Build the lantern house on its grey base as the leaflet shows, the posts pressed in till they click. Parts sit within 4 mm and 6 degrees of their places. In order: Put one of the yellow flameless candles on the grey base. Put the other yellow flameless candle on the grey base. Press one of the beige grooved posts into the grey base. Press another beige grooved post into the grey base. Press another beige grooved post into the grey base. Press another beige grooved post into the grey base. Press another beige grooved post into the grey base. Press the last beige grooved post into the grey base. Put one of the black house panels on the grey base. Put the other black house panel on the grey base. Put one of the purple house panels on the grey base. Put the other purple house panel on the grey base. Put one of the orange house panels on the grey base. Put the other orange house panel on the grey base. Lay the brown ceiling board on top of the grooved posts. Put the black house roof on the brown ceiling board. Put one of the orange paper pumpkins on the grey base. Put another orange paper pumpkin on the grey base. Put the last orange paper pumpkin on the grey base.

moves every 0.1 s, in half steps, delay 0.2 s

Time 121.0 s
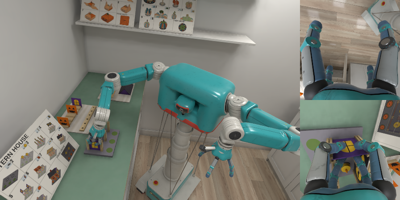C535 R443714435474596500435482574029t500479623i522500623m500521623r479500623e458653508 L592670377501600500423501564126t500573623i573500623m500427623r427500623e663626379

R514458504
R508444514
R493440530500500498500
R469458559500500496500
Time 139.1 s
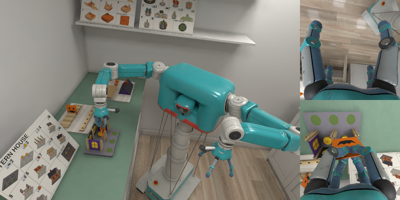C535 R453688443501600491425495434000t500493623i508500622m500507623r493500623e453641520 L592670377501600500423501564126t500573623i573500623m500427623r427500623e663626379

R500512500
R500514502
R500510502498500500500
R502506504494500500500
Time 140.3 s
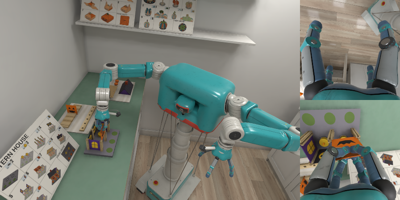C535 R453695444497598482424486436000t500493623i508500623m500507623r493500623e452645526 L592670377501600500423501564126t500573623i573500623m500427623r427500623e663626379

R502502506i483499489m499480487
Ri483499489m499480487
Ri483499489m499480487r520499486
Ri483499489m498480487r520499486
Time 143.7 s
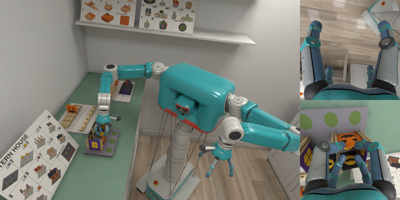C535 R452703449497598479422484440031t500478623i522500623m500522623r478500623e451648533 L592670377501600500423501564126t500573623i573500623m500427623r427500623e663626379

R441496555504536492500
R441498557504536492500
R441494555504536494500
R443496557506538494500
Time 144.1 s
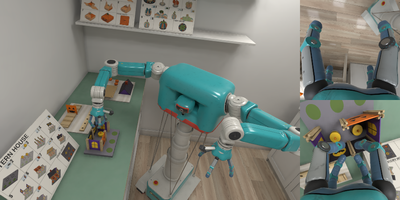C535 R440702460498598482408491461031t500478623i521500623m500522623r478500623e451645542 L592670377501600500423501564126t500573623i573500623m500427623r427500623e663626379

R441498557506538494500
R441498555504536494500
R443496555504536494500
R443496557504538494500
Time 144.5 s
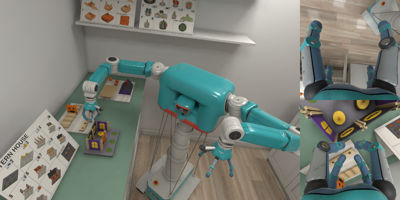C535 R427701472498599486401496487031t500478623i521500623m500522623r478500623e451643548 L592670377501600500423501564126t500573623i573500623m500427623r427500623e663626379

R441496555504536496500
R441496555506536496500
R443496555506538496500
R443498557504538496500
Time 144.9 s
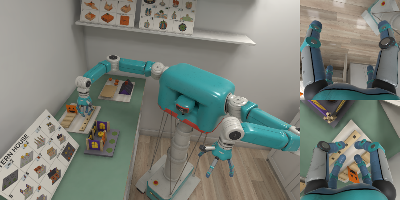C535 R415701484499600490401500515031t500478623i521500623m500522623r478500623e452642552 L592670377501600500423501564126t500573623i573500623m500427623r427500623e663626379

R443498557504536496500
R441496555506536498500
R443496553506536498500
R443496555506538498500
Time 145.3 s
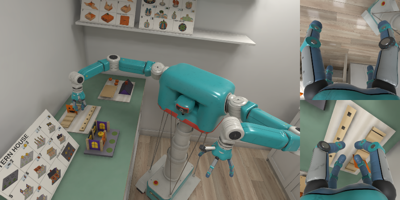C535 R402701496499600494409502541031t500478623i521500623m500522623r478500623e452642552 L592670377501600500423501564126t500573623i573500623m500427623r427500623e663626379

R441498555504536498500
R443500555504536498500
R447508551506534500500
R455518543506528500500
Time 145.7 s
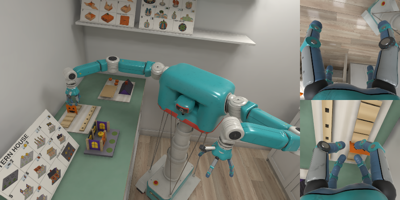C535 R389701508500600497424502565031t500478623i521500623m500522623r478500623e451644547 L592670377501600500423501564126t500573623i573500623m500427623r427500623e663626379

R473530527502518500500
R490536510
R500522504
R502506502
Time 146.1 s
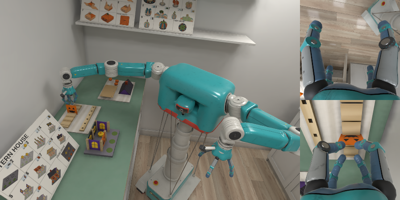C535 R383707514501600500434501575031t500478623i521500623m500522623r478500623e451648538 L592670377501600500423501564126t500573623i573500623m500427623r427500623e663626379

hold
hold
R498512500t500504500i496500500m500495500r505500500
R496526500
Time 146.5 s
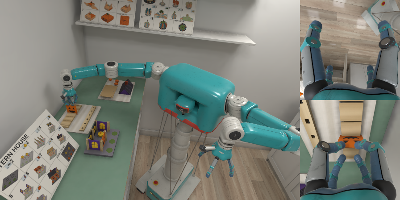C535 R383708514500600500434500575031t500478623i521500623m500522623r478500623e451648539 L592670377501600500423501564126t500573623i573500623m500427623r427500623e663626379

R498530500t500504500i495500500m500495500r505500500
R500526502t500504500i495500500m500495500r506500500
R500514502t500504500i495500500m500495500r505500500
Rt500504501i495500500m500495500r506500500
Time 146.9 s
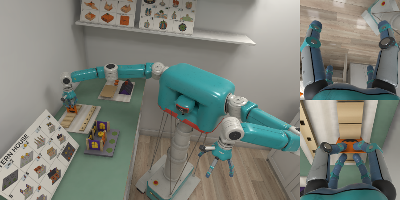C535 R382714514500600500434500575021t500483623i517500623m500517623r484500623e451652534 L592670377501600500423501564126t500573623i573500623m500427623r427500623e663626379

R502498500t500504501i495500500m500494500r506500500
Rt500505500i495500500m500494500r506500500
Rt500506500i495500500m500494500r506500500
Rt500506500i495500500m500494500r506500500
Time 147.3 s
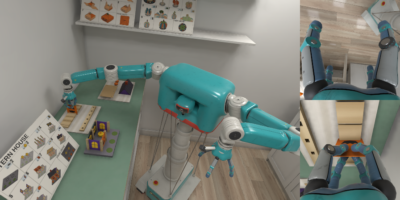C535 R382715514500600500434500575009t500488624i511500623m500511624r490500624e451652534 L592670377501600500423501564126t500573623i573500623m500427623r427500623e663626379

Rt500501500i498500499m500497499r503500499
Rt500505496i491500495m500490494r510500494
Rt500510493i484500490m500483489r518500488
R500494502t500514491i480500487m500480486r521500485
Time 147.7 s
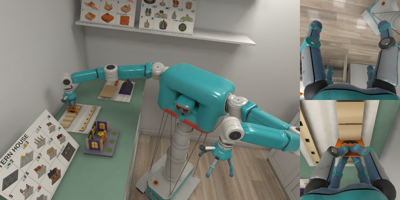C535 R382715514500600500434500575004t500490624i509500624m500508624r492500624e451652534 L592670377501600500423501564126t500573623i573500623m500427623r427500623e663626379

R502480500t500512492r520500486
R504462498i482500488
R512448492502508502500t500511493r519500487
R526442483502516502500
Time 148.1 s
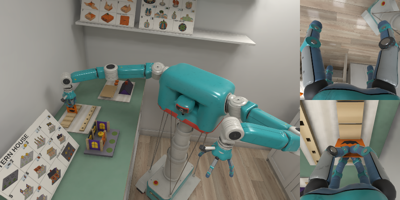C535 R383712514500600500434500575001t500492622i508500622m500507623r494500623e451650536 L592670377501600500423501564126t500573623i573500623m500427623r427500623e663626379

R543450473502526500500
R555462463502534500500
R561468457502538500500
R563470456502538500500
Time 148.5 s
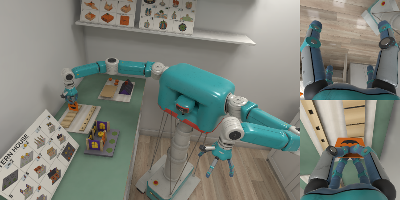C535 R391702508499600502448498586001t500492622i508500622m500507623r494500623e451644547 L592670377501600500423501564126t500573623i573500623m500427623r427500623e663626379

R563470456502538502500
R561470459504538502500
R561470459504538502500
R561470457502538502500
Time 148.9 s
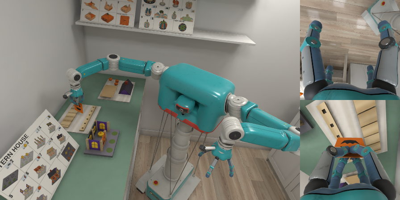C535 R404696498499600505474495596001t500492622i508500622m500507623r494500623e452639551 L592670377501600500423501564126t500573623i573500623m500427623r427500623e663626379

R561470457502538502500
R561470457502538502500
R561472459502538502500
R563472458502538502500e500482480
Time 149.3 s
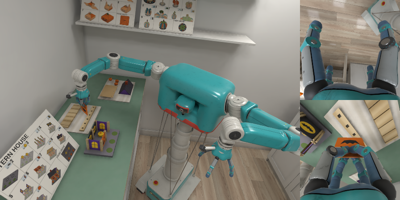C535 R417690489498600507502493600001t500492622i508500622m500507623r494500623e452637550 L592670377501600500423501564126t500573623i573500623m500427623r427500623e663626379

R563470456502538502500e499484476
R561470457502538504500
R561470457502538504500
R561470459502540504500
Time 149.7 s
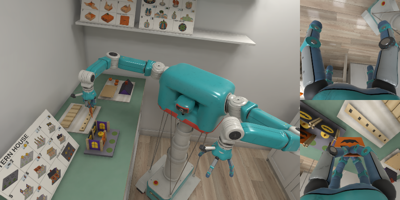C535 R430685480497600509529492595001t500492622i507500622m500507623r494500623e451634544 L592670377501600500423501564126t500573623i573500623m500427623r427500623e663626379

R561470459502538504500
R563472456502538504500
R563472456502538504500
R559478459502536504500e507480452
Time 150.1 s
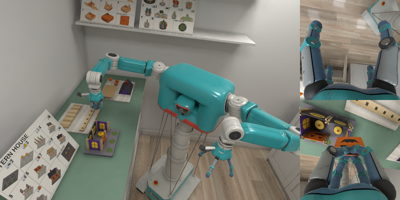C535 R443679470497599512555492583001t500492622i507500622m500507623r494500623e451633536 L592670377501600500423501564126t500573623i573500623m500427623r427500623e663626379

R549508465502532504500e505488464
R537542475502524504500e503504472
R520552490e500516484
R508546498500504500500e498522494
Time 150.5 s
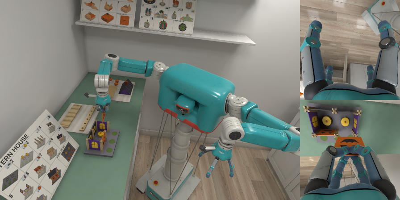C535 R453681463496599514573493568001t500492622i507500622m500507623r494500623e452631528 L592670377501600500423501564126t500573623i573500623m500427623r427500623e663626379

R502522500
hold
Rt500510494i483500489r520500486
hold
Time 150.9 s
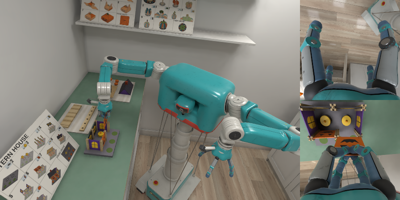C535 R454687462497599514574493567001t500492622i507500622m500507623r494500623e452634527 L592670377501600500423501564126t500573623i573500623m500427623r427500623e663626379

hold
R500498500502500496500
R500500500504500492500
R502506500504500492500
R502510500502500494500
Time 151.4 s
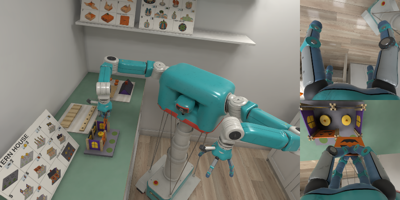C535 R454688462500599516574490567001t500492622i507500622m500507623r494500623e452634526 L592670377501600500423501564126t500573623i573500623m500427623r427500623e663626379

R502512502
R502512502
R502508502496498500500
R500504504494500500500
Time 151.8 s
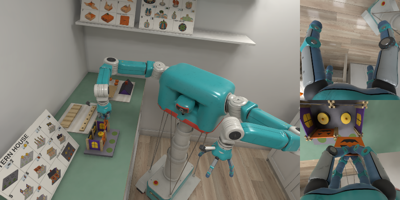C535 R454691462502599517573487567001t500492622i507500622m500507623r494500623e452636526 L592670377501600500423501564126t500573623i573500623m500427623r427500623e663626379

R500502506494500500500
R500502506494500500500
R500502504494500500500
R502504506492500500500
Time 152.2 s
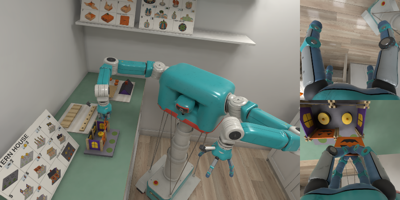C535 R454692463502599512573490567001t500492622i507500622m500507623r494500623e452636529 L592670377501600500423501564126t500573623i573500623m500427623r427500623e663626379

R502506506492500500500
R500506508492500500500
R500506508492500500500
R502504508494500500500
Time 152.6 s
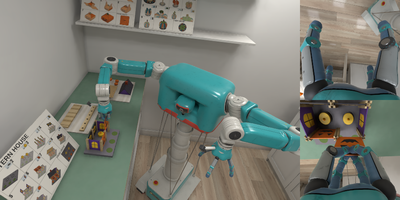C535 R454694464502600507573494568001t500492622i507500622m500507623r494500623e451637532 L592670377501600500423501564126t500573623i573500623m500427623r427500623e663626379

R502502506496500500500
hold
Rt500509495i483501489m499481487r520501486
hold
